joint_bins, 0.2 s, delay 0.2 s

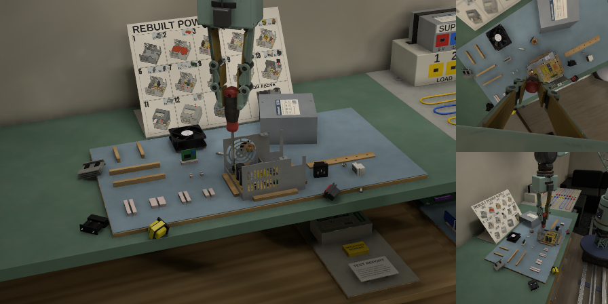R joints -37 52 53 1 74 98, 835 612 216, 0 2 -100, -88 -48 -1, 30. Torso joints 67. Base. Camera -223 1558 816, 67 -59 -46, -67 -74 -3

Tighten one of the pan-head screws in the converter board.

128 129 126 128 131 67 31 128 128 128 128
